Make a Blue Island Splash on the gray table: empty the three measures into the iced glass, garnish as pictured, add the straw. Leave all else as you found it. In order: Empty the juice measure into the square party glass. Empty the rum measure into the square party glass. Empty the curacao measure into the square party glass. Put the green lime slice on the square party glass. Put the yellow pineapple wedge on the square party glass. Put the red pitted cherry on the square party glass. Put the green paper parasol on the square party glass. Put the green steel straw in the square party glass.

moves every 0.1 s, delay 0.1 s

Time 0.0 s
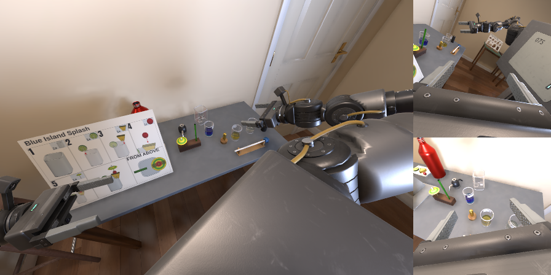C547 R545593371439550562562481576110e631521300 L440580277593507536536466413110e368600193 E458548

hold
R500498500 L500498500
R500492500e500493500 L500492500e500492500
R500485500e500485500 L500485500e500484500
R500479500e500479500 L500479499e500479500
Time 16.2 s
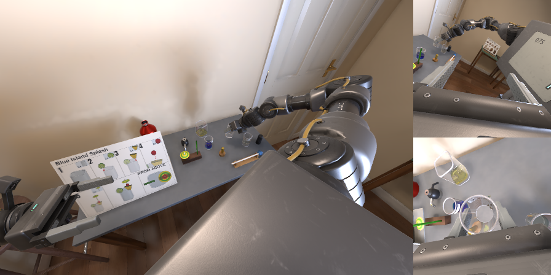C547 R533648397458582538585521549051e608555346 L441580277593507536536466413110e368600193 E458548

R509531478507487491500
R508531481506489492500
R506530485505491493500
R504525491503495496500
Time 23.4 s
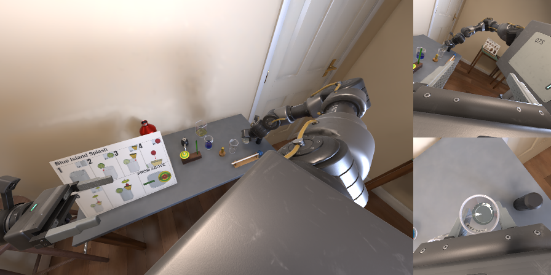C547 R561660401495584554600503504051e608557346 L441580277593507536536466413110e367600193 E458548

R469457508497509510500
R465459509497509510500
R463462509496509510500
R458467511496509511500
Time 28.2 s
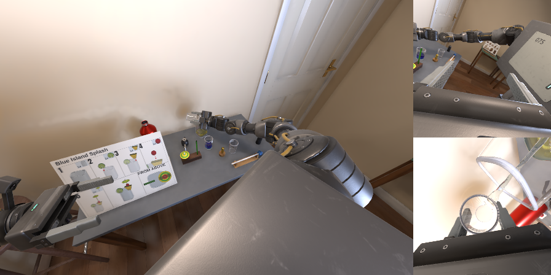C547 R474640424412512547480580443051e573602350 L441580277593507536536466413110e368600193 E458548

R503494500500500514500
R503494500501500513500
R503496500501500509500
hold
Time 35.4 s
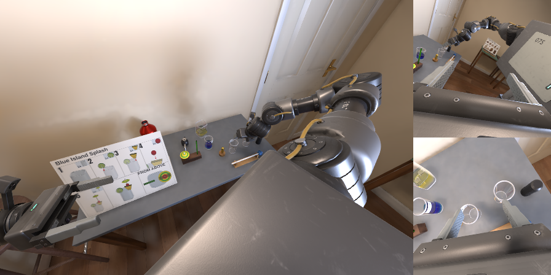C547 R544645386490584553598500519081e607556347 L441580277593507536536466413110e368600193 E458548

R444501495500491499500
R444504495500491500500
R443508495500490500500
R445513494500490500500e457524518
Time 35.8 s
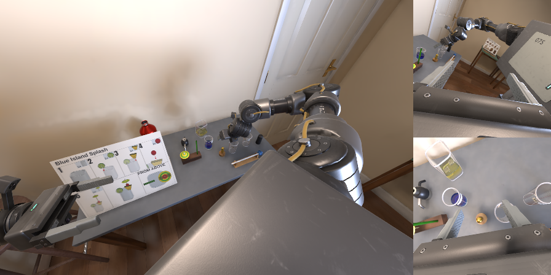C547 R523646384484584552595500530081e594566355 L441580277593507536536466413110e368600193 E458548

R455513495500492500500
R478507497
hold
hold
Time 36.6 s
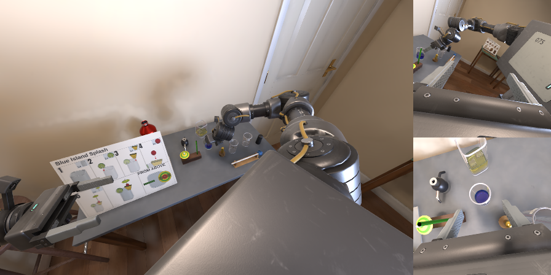C547 R505653384478584550592500540081e580576360 L441580277593507536536466413110e368600193 E458548

R492534520
R494529518501500500493
R494526515
R495519511
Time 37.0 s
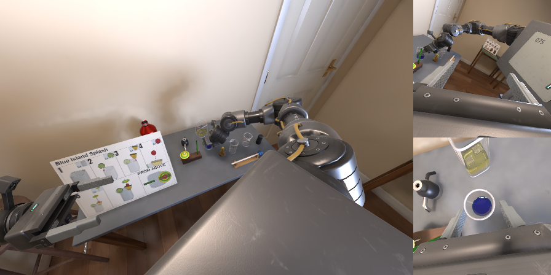C547 R502665391479584550592500540070e577582359 L441580277593507536536466413110e368600193 E458548

R497509506
hold
hold
R500500499500500501476
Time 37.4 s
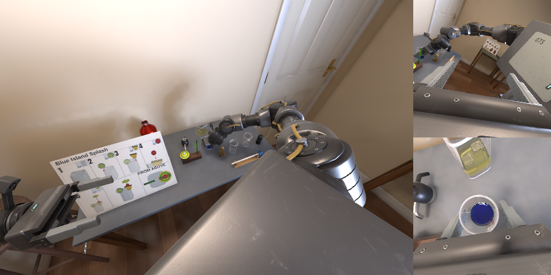C547 R501670394479584550592499540070e576584359 L441580277593507536536466413110e368600193 E458548

hold
hold
hold
hold
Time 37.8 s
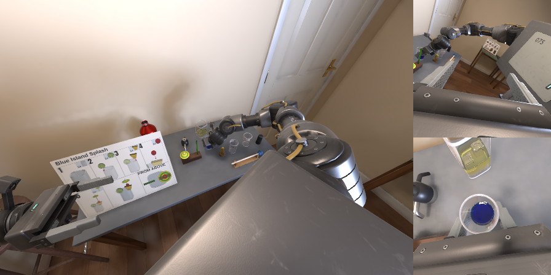C547 R501670394478584550592500540051e576584359 L441580277593507536536466413110e368600193 E458548

hold
R500500500500500500494
hold
hold
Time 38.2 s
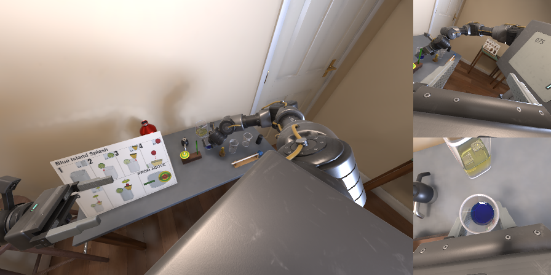C547 R501670394478584550592500540051e576584359 L441580277593507536536466413110e368600193 E458548

hold
hold
hold
R499485501499501501500
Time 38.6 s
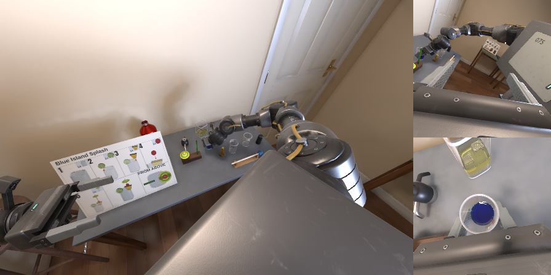C547 R501670394478584550592500540051e576584359 L441580277593507536536466413110e368600193 E458548

R498471502499503502500
R495465505497508505500
R492466507495512509500
R491467509494514511500
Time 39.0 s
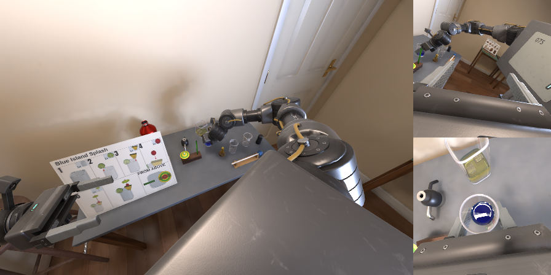C547 R500661395478584549594504535051e576581360 L441580277593507536536466413110e368600193 E458548

R491468509494515511500
R490470510495515510500
R489472510495515510500
R487475512494515510500
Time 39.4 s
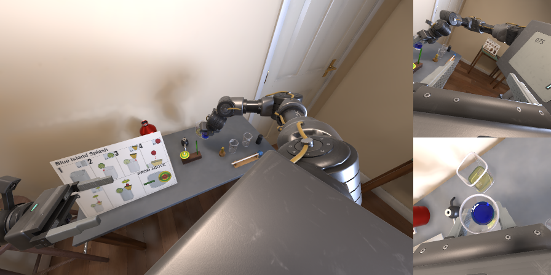C547 R496648398475584547597522513051e575576362 L441580277593507536536466413110e368600193 E458548

R486478514494514511500e490493505
R484483515494514511500e489494505
R483487517495514510500
R480492520495515511500
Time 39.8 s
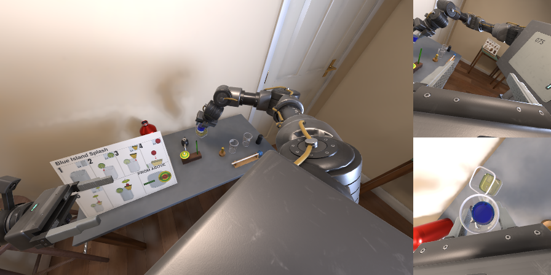C547 R490639404471584545593536490051e571574364 L441580277593507536536466413110e368600193 E458548

R479498522495514510500
R478501523495514511500
R479505522495515511500
R480510520495515511500
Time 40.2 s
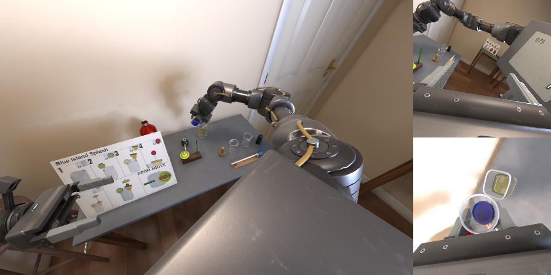C547 R481638413468584545582548468051e563576366 L441581277593507536536466413110e368600193 E458548

R481514519495515511500
R483518518495514510500
R485519516495513510500
R490512510497509507500
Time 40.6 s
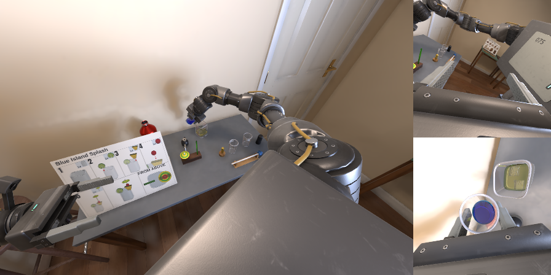C547 R473644421465582545564556448051e554581366 L441581277593507536536466413110e368600193 E458548

hold
hold
hold
hold
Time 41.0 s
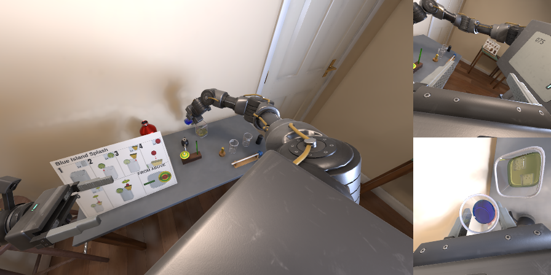C547 R470647424464581546556558441051e552584365 L441581277593507536536466413110e368600193 E458548

R500500500
hold
hold
hold
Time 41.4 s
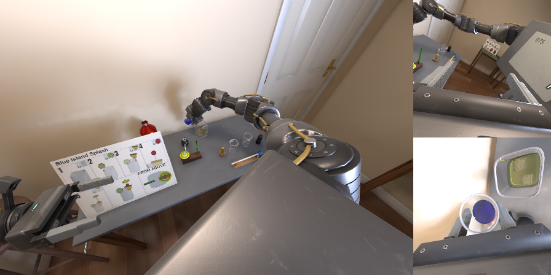C547 R470647424464581545557558441051e552584365 L441581277593507536536466413110e368600193 E458548

hold
R501499500500500507500
R502498500500500515500
R503497500501500518500
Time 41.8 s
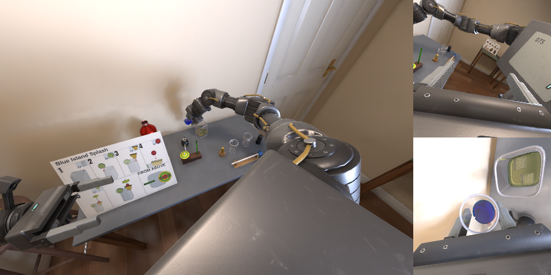C547 R471647424459579545553561441051e557585364 L441581277593507536536466413110e368600193 E458548

R503496500501500518500
R502496500501500516500
R500496500501499515500
R500496500501500514500
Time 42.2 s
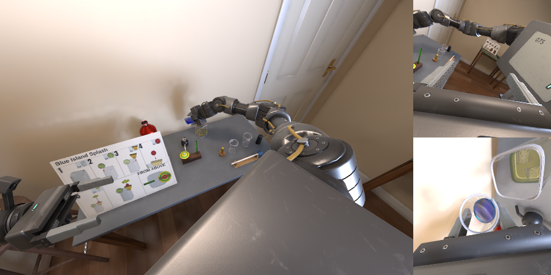C547 R471646424443568546538572441051e564588361 L440580277593507536536466413110e367600193 E458548

R501496500500500513500
R501496500500500513500
R501497499501500513500
R501498499501500512500
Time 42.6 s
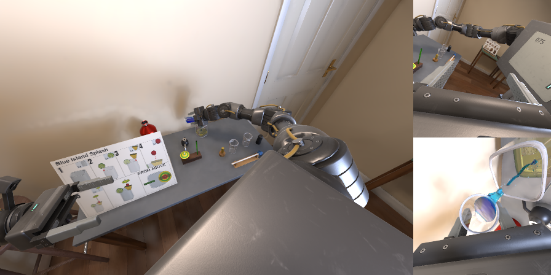C547 R471644424431555546524578442051e570591358 L441580277593507536536466413110e368600193 E458548

R501497500501500512500
R501497500500500513500
R501497499500500513500
R502497499501500513500
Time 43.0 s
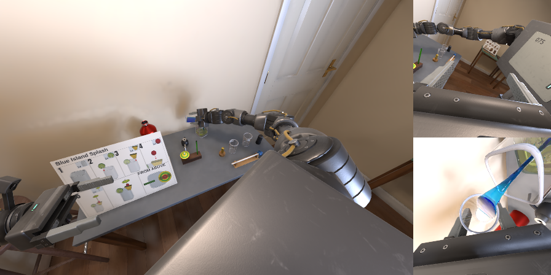C547 R472644424422542546509581442051e573595355 L441581277593507536536466413110e368600193 E458548

R502496500501500512500
R503495500500500513500
R503495499500500513500
R503495499501500513500
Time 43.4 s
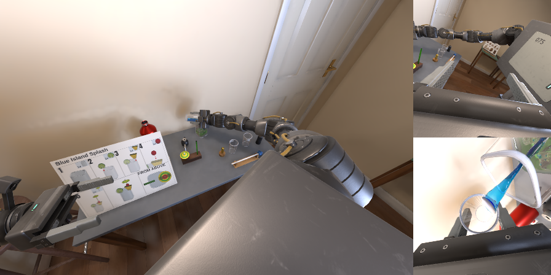C547 R473642424415526546494582442051e574600351 L441581277593507536536466413110e368600193 E458548

R503494500501500512500
R503495500500500512500
R503495500500500513500
R503494500501501514500
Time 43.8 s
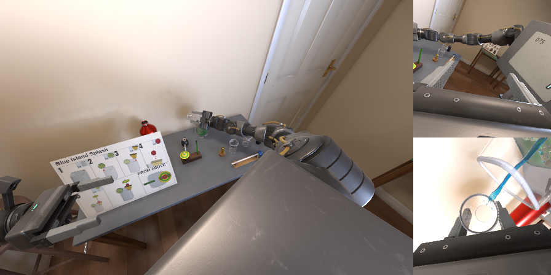C547 R474640424412509546478579443051e573607347 L441580277593507536536466413110e368600193 E458548

R503494500501501513500
R503497499500500508500
R501498500500500504500
hold
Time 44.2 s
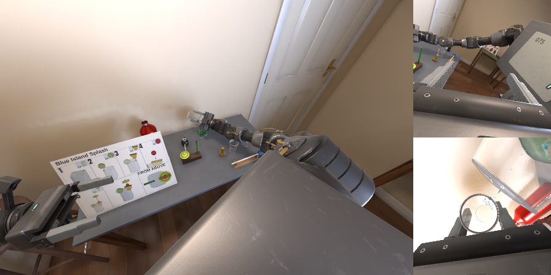C547 R475638424412495547466575443051e571611344 L441581277593507536536466413110e368600193 E458548

hold
hold
hold
hold
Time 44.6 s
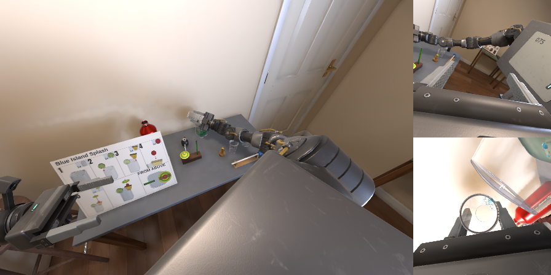C547 R475638424412494547465575443051e570611344 L441581277593507536536466413110e368600193 E458548

R501499499
hold
hold
R500499500
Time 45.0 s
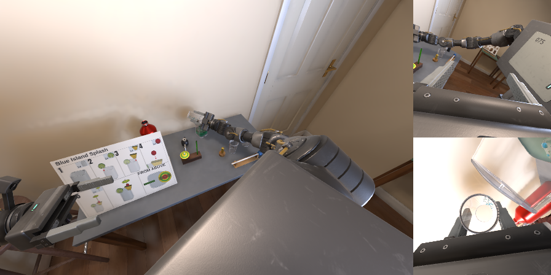C547 R475638424412495547465575443051e571611344 L441581277593507536536466413110e368600193 E458548

hold
R499499500500500498500
R497501500500500492500e507487509
R496503500500500485500
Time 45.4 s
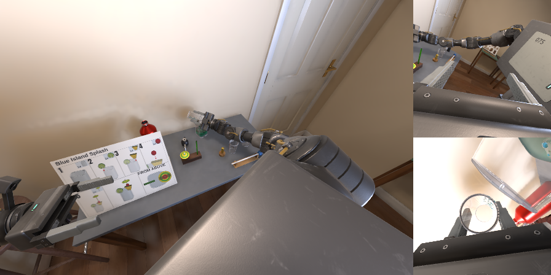C547 R475638424412497547467575443051e572609345 L441581277593507536536466413110e368600193 E458548

R495504500500500482500
R496505499499500481500
R496504499499500480500
R497503500500499480500
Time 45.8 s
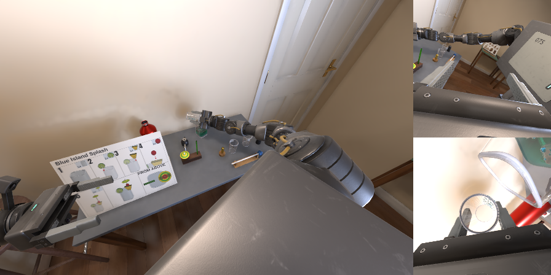C547 R473640424414520547488581443051e575600351 L441580277593507536536466413110e368600193 E458548

R497502500500499481500
R498502500499500481500
R498502499499500481500
R499501500499500480500
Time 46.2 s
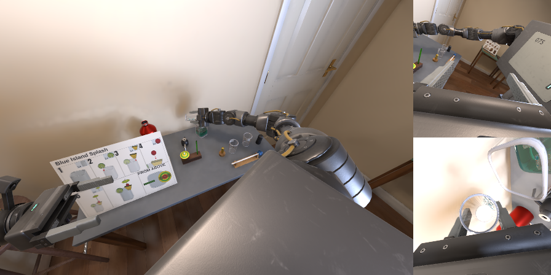C547 R472641424421541546508582443051e575594355 L441580277593507536536466413110e368600193 E458548

R499500499500500480500
R500499498500499481500
R503497495501497482500
R507495492502495482500
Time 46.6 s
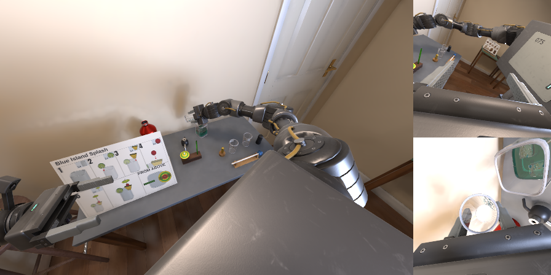C547 R472641424436561546531576443051e570587360 L441580277593507536536466413110e368600193 E458548

R511492487504492484500
R514491483506490485500
R517492481507488486500
R518495480507487487500
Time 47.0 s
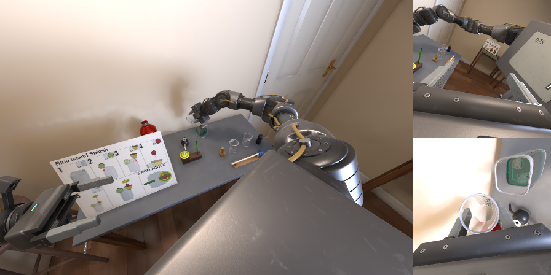C547 R477638418448573544557568454051e571579363 L441580277593507536536466413110e368600193 E458548

R518497479506487488500
R518499479506488488500
R518501479507488487500
R517503480507487487500
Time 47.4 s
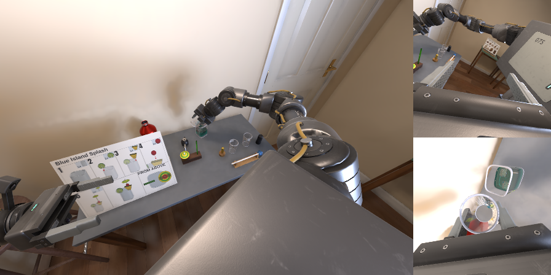C547 R484637410454577543574561471051e576576362 L441580277593507536536466413110e368600193 E458548

R516506482506487487500
R515510484506487487500
R513514487507487487500
R512517488507488487500
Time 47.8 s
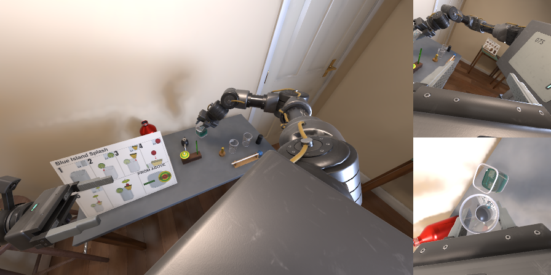C547 R491640403461581543588547491051e579574361 L441580277593507536536466413110e368600193 E458548

R510520489507488488500
R510521490507488487500
R509523491506487487500
R508524492506487487500
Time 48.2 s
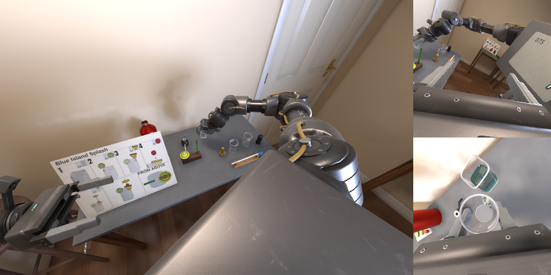C547 R496648398468583545595529512051e579576361 L441580277593507536536466413110e368600193 E458548

R508525493507488487500
R508525493507488488500
R507526494506489489500e496508499
R506527495505491491500
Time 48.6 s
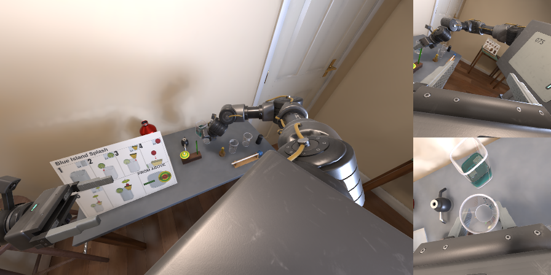C547 R499659395475584548594509532051e577580360 L441580277593507536536466413110e368600193 E458548

R503524497503495495500
R502519498
R500510499
hold
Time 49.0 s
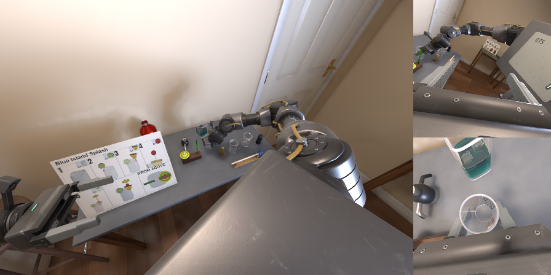C547 R501669394479584550592500540051e576584359 L441580277593507536536466413110e368600193 E458548

hold
R500499500500500500521
hold
hold
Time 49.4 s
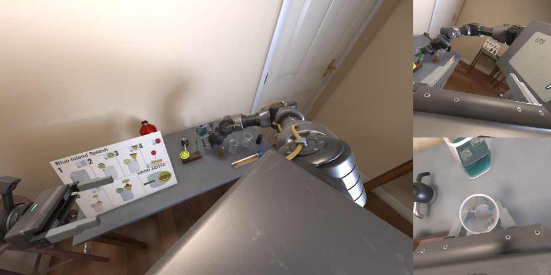C547 R500670394479584550592500540051e576585359 L441580277593507536536466413110e368600193 E458548

hold
hold
hold
R501497498500500500509
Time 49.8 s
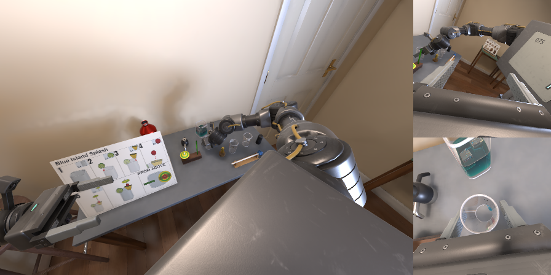C547 R500670394479584550592500540072e576585359 L441580277593507536536466413110e368600193 E458548

R504481488
R509463477
R512453471
R512455472
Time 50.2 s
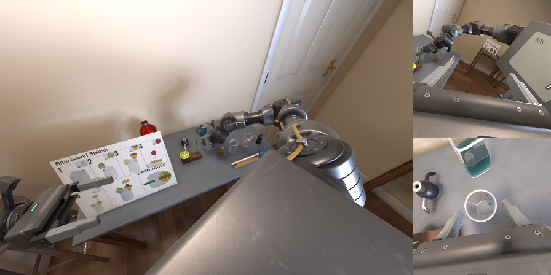C547 R502662389478584550592500540081e579581359 L441580277593507536536466413110e368600193 E458548

R507473484
R503490496
hold
hold
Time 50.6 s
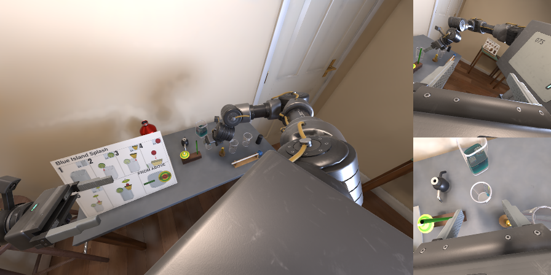C547 R506649382478584550592500540081e581576360 L441580277593507536536466413110e368600194 E458548

hold
R500500499
hold
R500501499
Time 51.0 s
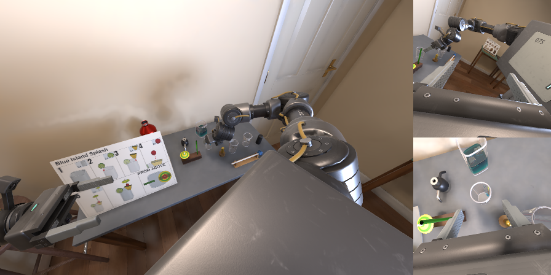C547 R506650382478584550592500540081e580576360 L441580277593507536536466413110e368600193 E458548

hold
hold
hold
R500498500 L500498499
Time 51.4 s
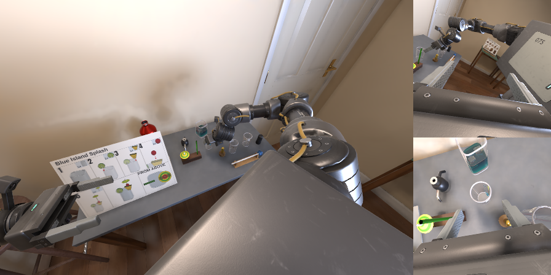C547 R506650381479584550592500540081e580576360 L441580277593507536536466413110e368600193 E458548

R500493500e500491501 L500493500e500493500
R500485500e500482500 L500485500e500484500
R500477500e500477500 L500478500e500478500
R500473499e499476501 L500473499e499476501
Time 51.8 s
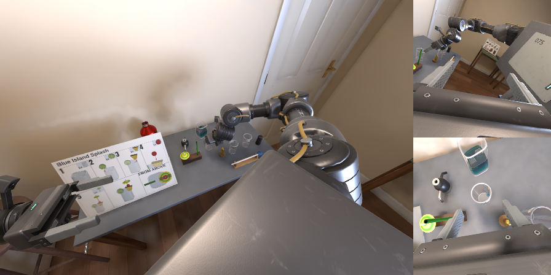C547 R506650382479584550592500540081e580574360 L441580277593507536536466413110e368599193 E458548

R500474499e499477501 L500474499e499477501
R499476500e500478501 L500476500e499478501
R500478501e500479500 L500479500e500479500
R500480500e500479500 L500480500e500480500
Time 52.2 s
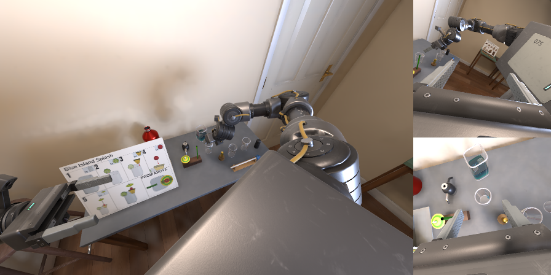C547 R506648382478584550592500540081e580575361 L440578277593507536536466413110e367600194 E458548

R500480500e500479500 L500480500e500479500
R500479500e500479500 L500479500e500479500
R500481499e501480499 L500481500e501480499
R500486499e501482498 L500486500e502482498
